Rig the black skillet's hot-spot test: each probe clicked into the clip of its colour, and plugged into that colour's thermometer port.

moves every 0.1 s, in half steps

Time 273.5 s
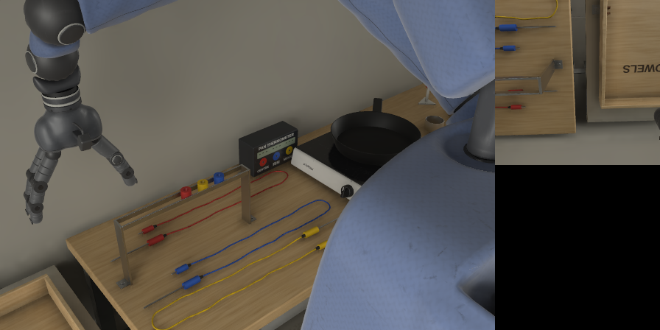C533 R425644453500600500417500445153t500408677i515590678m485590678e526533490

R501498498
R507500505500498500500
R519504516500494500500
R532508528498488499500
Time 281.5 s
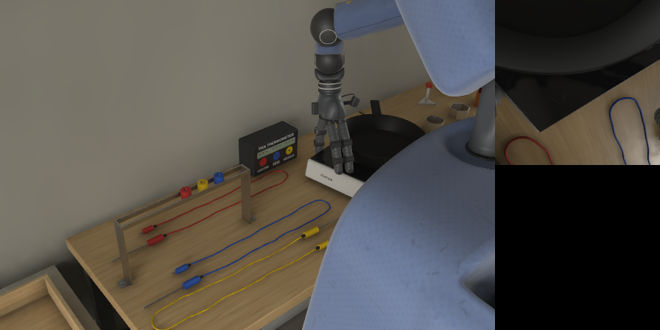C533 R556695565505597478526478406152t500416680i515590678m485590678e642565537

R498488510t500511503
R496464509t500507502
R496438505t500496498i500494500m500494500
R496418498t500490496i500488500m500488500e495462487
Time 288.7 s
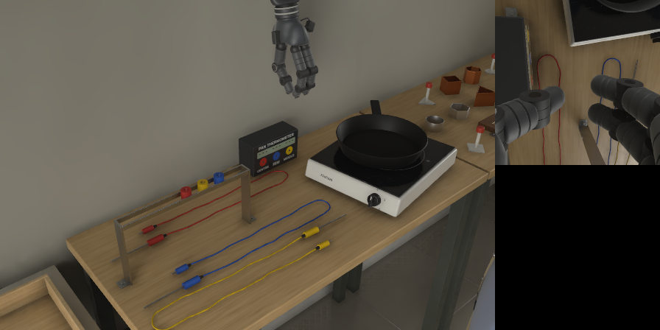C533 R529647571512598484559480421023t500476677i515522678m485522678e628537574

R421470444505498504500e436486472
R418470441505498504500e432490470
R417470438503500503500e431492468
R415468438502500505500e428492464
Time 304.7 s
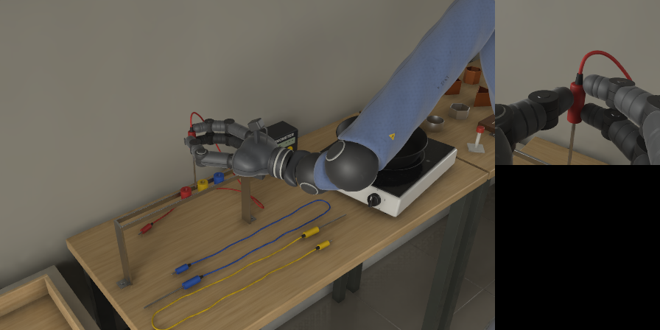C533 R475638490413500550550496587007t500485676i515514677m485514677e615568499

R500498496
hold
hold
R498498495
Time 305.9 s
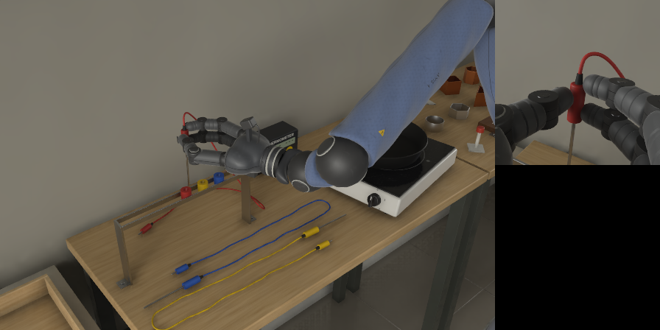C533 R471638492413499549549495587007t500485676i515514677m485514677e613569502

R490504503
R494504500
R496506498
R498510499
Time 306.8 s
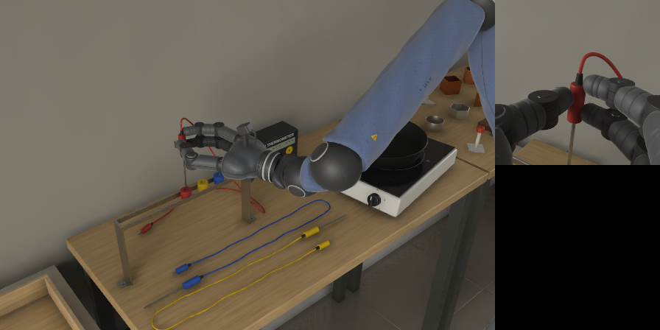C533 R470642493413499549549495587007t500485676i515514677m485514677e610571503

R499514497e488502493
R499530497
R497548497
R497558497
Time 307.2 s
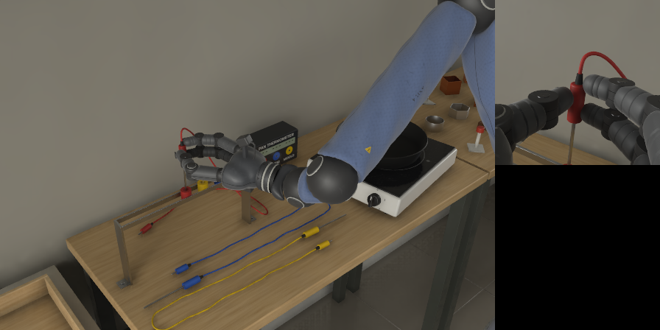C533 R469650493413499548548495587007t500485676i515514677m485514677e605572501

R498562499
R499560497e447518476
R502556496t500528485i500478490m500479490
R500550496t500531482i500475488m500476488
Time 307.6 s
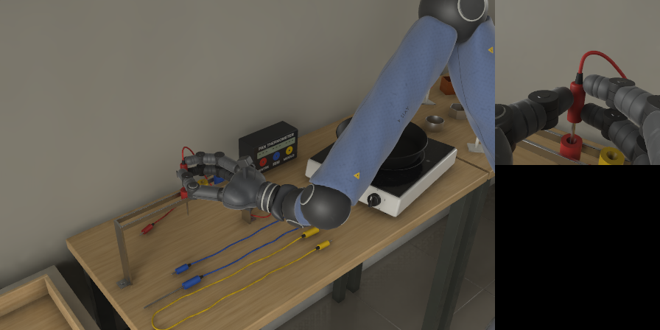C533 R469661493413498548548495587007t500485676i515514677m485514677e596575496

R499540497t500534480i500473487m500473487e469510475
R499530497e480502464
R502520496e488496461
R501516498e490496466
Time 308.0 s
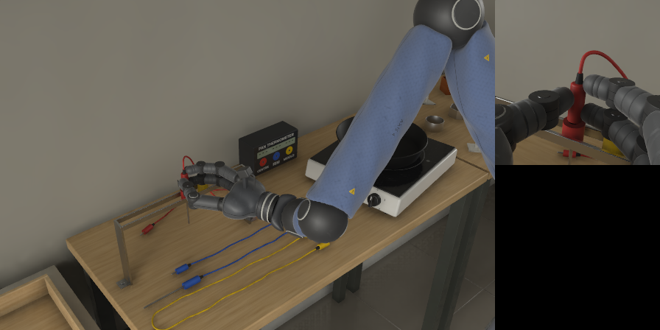C533 R469666493413498549549495587007t500485675i515514677m485514677e591576489

R501514498e491498479
R499512497
hold
hold
R499502497
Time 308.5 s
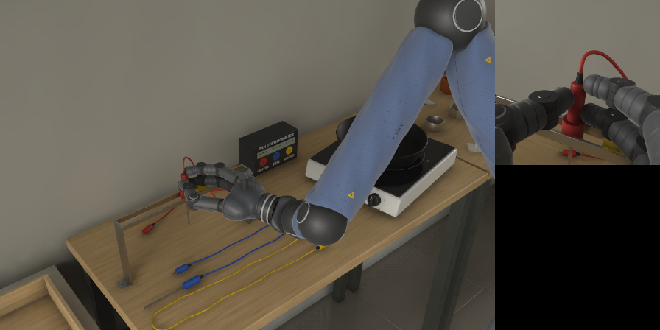C533 R469667493413498549549495587007t500485675i515515678m485514677e591575486

R499496497
R501492498
R501490498
hold
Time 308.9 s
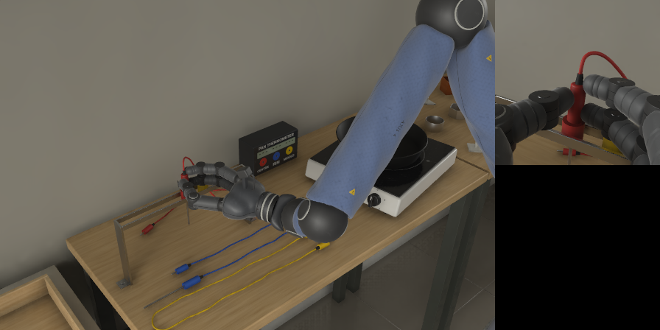C533 R469666493413499549549495587007t500485675i515514677m485514677e592575487

hold
Rt500518491i500486494m500486494
R502492496t500501500i500499500m500499500
R502492494t500499500i500501500m500501500
R502492494t500498500i500503500m500503500
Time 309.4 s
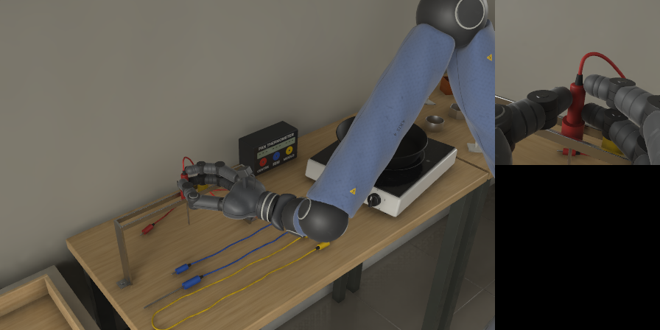C533 R469666493413499549549495587009t500484676i515515678m485515678e593574487

Rt500497500i500504500m500503500
Rt500495500i500506500m500505500
Rt500495500m500505500
hold
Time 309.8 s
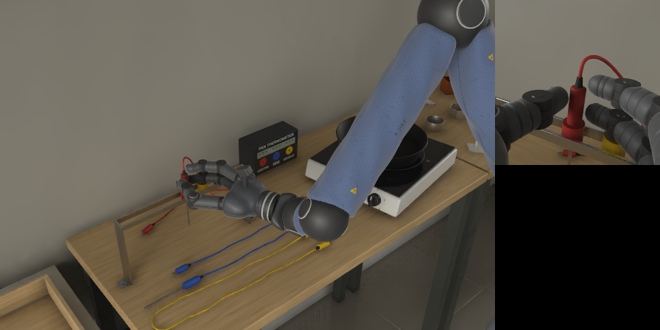C533 R469665493413499549549495587017t500480676i515520678m485519678e593574487

hold
hold
R503498497i500501500
hold
hold
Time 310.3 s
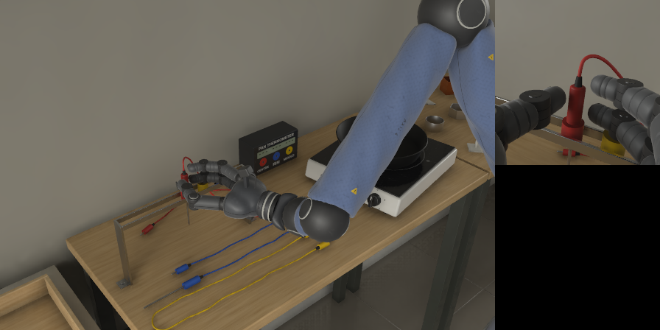C533 R470666493413499549549495587022t500477676i515522678m485522678e593574487

hold
R509498493
R521498487
R532498479
R538498475501500498500e511488468
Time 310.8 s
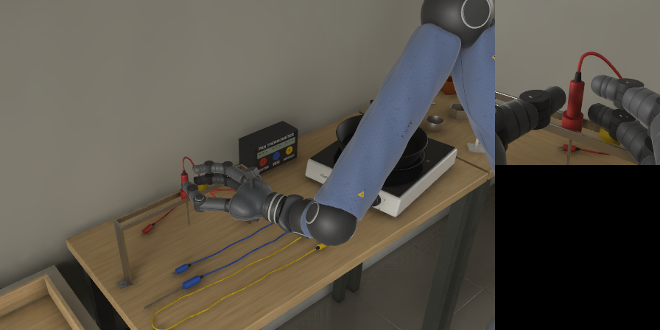C533 R474666491413499549549495587022t500477676i515522678m485522678e594573484

R544502477502500490500
R547506485502500479500
R550510494502500468500
R552514500502498458500
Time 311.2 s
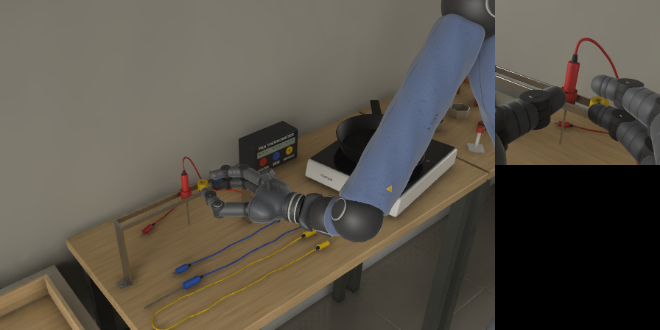C533 R484668488413510549547487587022t500477676i515522678m485522678e604569488

R554518500504494454500
R555522503502492453500e577514618
R556526506502492453500e563532631
R556528512502490453500e562534618
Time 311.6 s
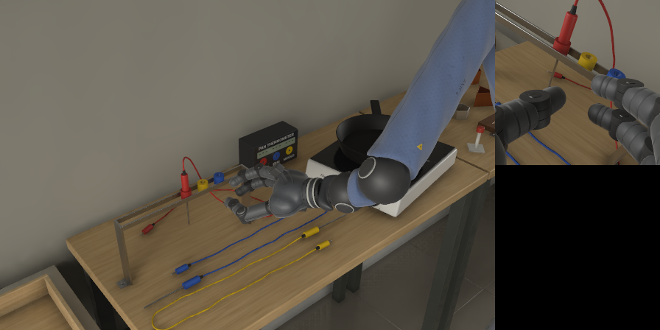C533 R496674489419538546536470588022t500477676i515522678m485522678e620571511

R555530514499488454500e565530595
R556530512499486454500e553540599
R556532516499484454500e536554608
R554536522497484455500e535550594
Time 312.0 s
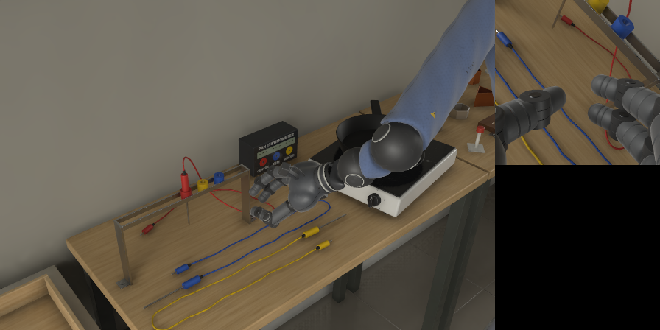C533 R508681493432562538515461591022t500477676i515522678m485522678e631579531

R554536522496484457500
R553534519496482457500
R550534520494480457500
R547534521493478458500
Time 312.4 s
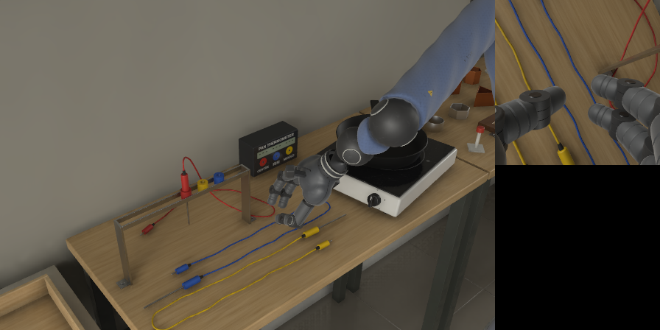C533 R520690497450582527489463592022t500477676i515522678m485522678e638586544

R545534523493478458500e517530537
R543534522491478459500e509526530
R540530518490478461500
R536528517487476462500
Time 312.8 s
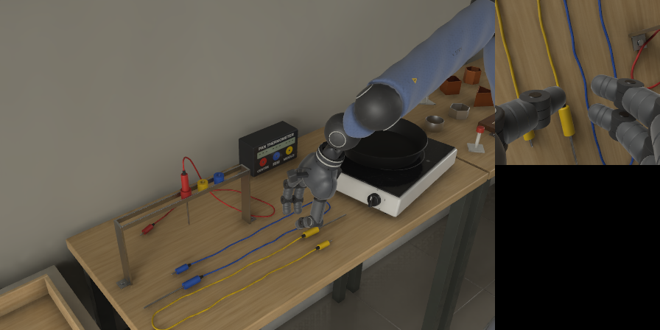C533 R530698502472595515464475590022t500477676i515522678m485522678e641592551

R531526515487476462500
R526522515486476464500
R520518510488480471500
R515514506491486479500
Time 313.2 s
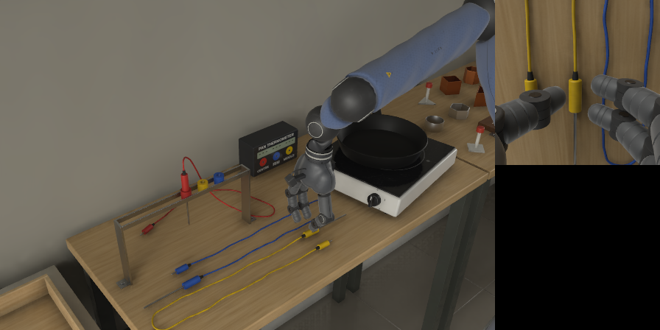C533 R537703505495600502445496583022t500477676i515522678m485522678e637595554

R509506504496492490500
hold
hold
hold
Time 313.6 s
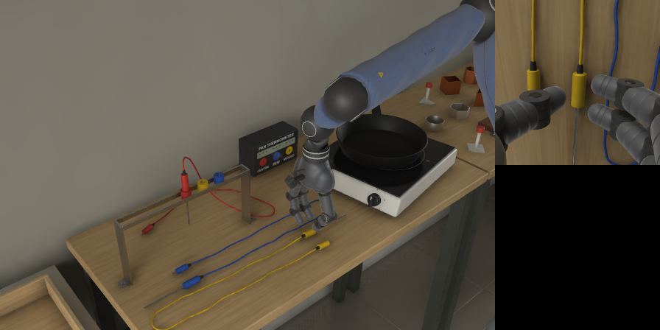C533 R538704506500600500442500581022t500477676i515522678m485522678e636596555

hold
hold
R499506497e496500498
R497514497501500498500
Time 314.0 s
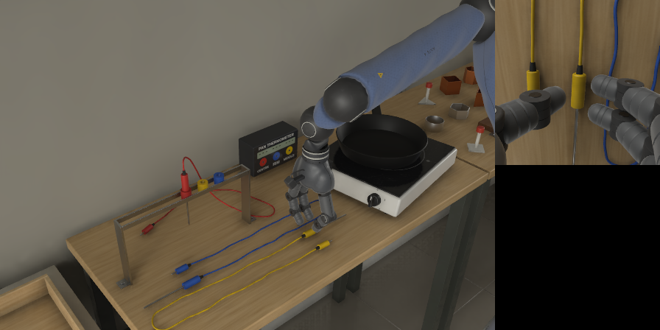C533 R538705506500600500442500581022t500477676i515522678m485522678e636596554

R497518497
R499522497
R501524498
R501520498
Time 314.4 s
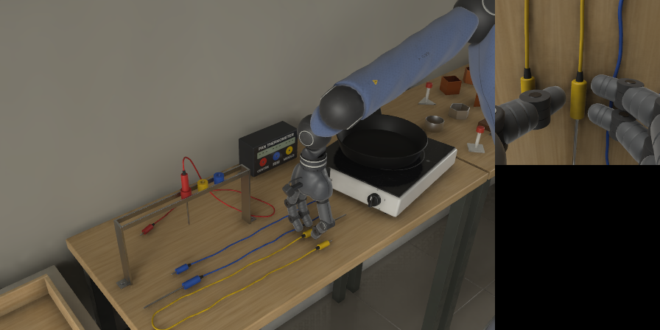C533 R537710506501600500442500581022t500477676i515522678m485522678e633597555

R501510498
R502502496
Rt500503501i500496501m500496501
hold
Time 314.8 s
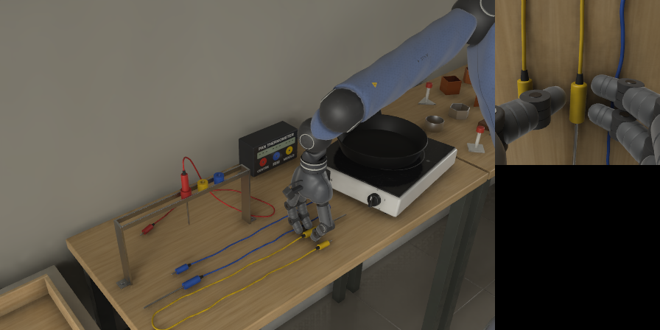C533 R537711506500600500442500581022t500478676i515522678m485522678e633598556

Rt500504500
Rt500505500i500494500m500494500
Rt500505500i500494500m500494500
Rt500505500i500494500m500494500
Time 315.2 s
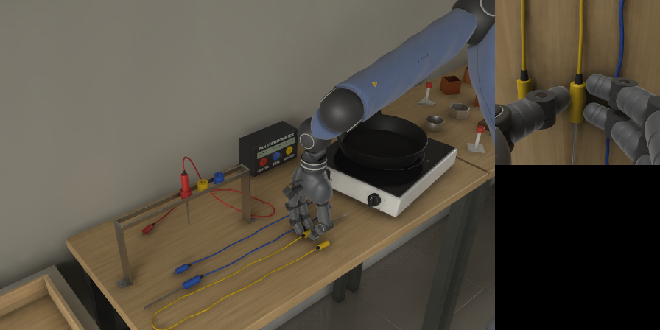C533 R537711506500600501442500581012t500482677i515517679m485517679e633598556

Rt500501499i500499499m500498499
Rt500514494i500489495m500489495
Rt500527486i500479490m500478490
Rt500536479i500471486m500471486
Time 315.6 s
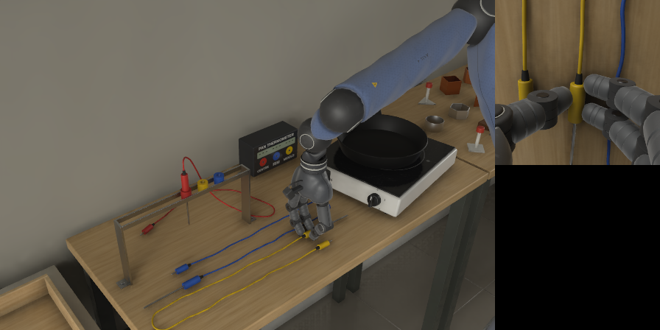C533 R537711506500600500442500581009t500484676i515515678m485515678e633598556

Rt500534480m500472486
hold
hold
hold
R501492498
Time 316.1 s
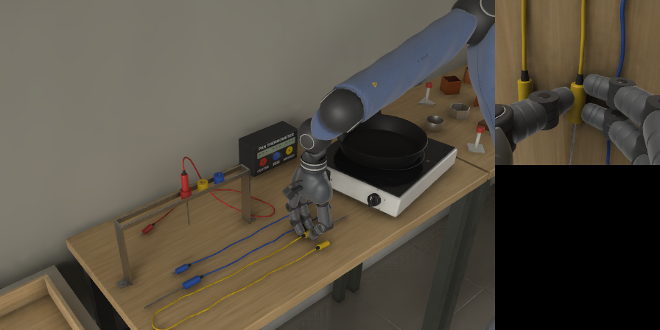C533 R537711506500600500442500581007t500485675i515515678m485514678e633598556

R499482497499502502500
R493470495503506508500t500531482i500473487m500474487
R488460493509512515500t500526486i500477490m500478490
R480452492513518522500t500523488i500480491m500480491
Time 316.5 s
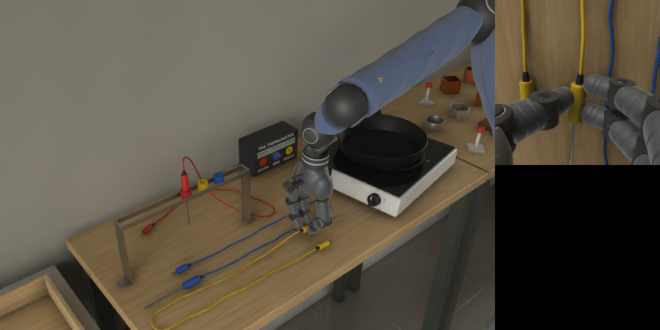C533 R536706506495600503446495584007t500485675i515515678m485514678e636596555

R476448490516524530500e534480486
R470444490515526536500e535476482
R464440488513526538500t500525487i500478490m500479490e527476481
R460436488511524537500t500523488i500479491m500480491e521478480
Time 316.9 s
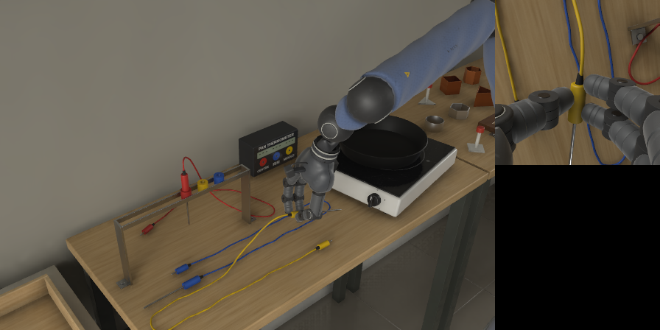C533 R529694504472595516466475591007t500485675i515515678m485515678e642590550

R455434488510524539500t500527486i500477490m500478490e515478478
R453432487509524541500t500530484i500474488m500475488e510478476
R453430487507522542500t500533481i500471486m500472486e504478474
R451430487507522542500e501478472
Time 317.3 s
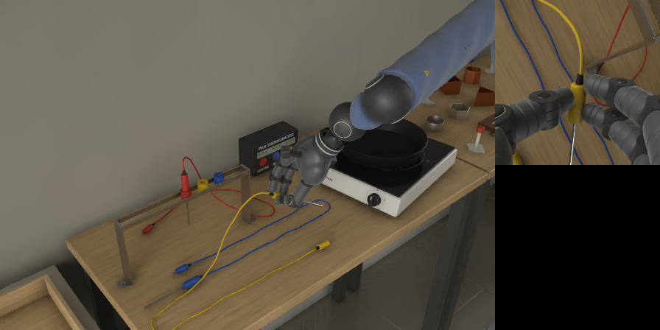C533 R518680502450582528492463593007t500485675i515515678m485514678e643585544

R449430488506520543500e495478470
R449430488504518543500e492480471
R449430488503518545500e486480471
R449432488501516546500e482482469
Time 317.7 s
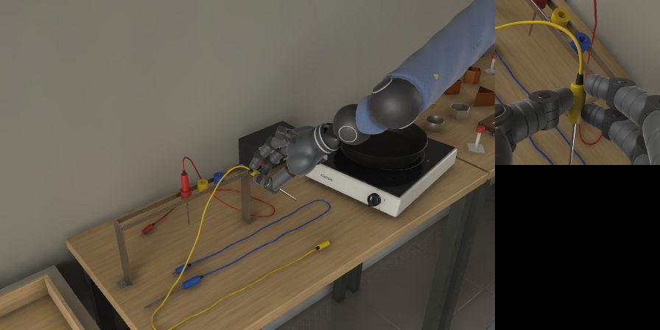C533 R508666501434566537514462591007t500485675i515515678m485514678e641579536

R451436487501514546500
R453438489501514546500
R453442489500512548500
R455446488498510547500
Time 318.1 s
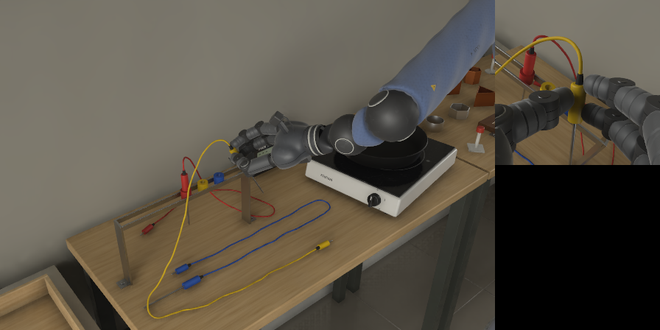C533 R496652499421542545536471589007t500485675i515515678m485514678e635575528

R461452490498508547500e461488463
R464458492500506548500e456488459
R468464494498504547500e448490457
R474472496498502538500
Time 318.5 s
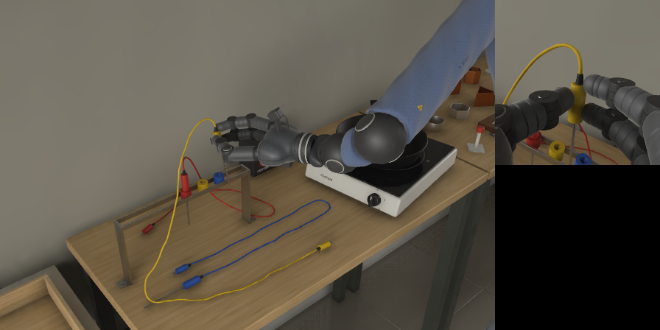C533 R488642497414514549547488587007t500485675i515515678m485514678e626573519

R480480496499502528500
R491490496502502516500
hold
Rt500528485i500475488m500476489
